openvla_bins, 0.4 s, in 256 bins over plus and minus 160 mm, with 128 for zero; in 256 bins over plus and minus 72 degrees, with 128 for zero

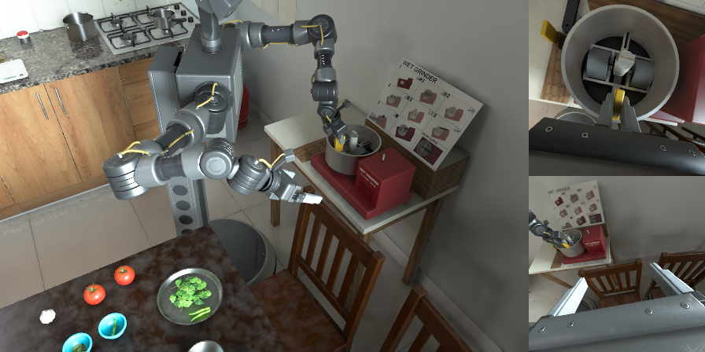R 103 29 1174, 70 15 70, 54 52 -66, 110. L 309 -149 1789, 35 55 76, 48 59 -65, 13. Base. Camera 1314, -1 -74 -67

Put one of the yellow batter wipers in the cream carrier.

128 128 128 128 128 128 255 128 134 132 128 128 128 0 128 128 128
